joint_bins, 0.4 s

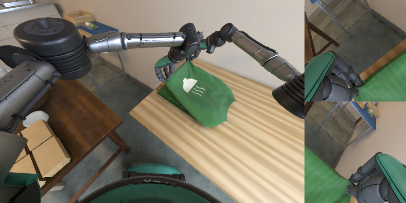R joints 84 32 -69 50 99 -51 -50, 724 -190 933, 23 4 -97, 58 80 17, 0, tips 19 39 124, 22 54 127, 2 47 124, -12 47 122, -28 49 109. L joints 102 3 -97 74 69 -97 118, 549 -48 936, -6 -12 -99, -67 -73 13, 0, tips 5 -37 123, 21 -47 125, 1 -55 128, -13 -47 122, -28 -49 109. Torso joints 236. Base. Head 3 46. Camera 137 4 1278, 59 4 -80, 5 -100 -1

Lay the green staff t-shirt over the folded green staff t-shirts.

122 111 130 105 129 132 117 0 128 128 128 128 128 128 128 128 128 128 128 128 128 128 128 124 128 114 125 124 138 129 0 128 128 128 128 128 128 128 128 128 128 128 128 128 128 128 128 128 128 128 128 128
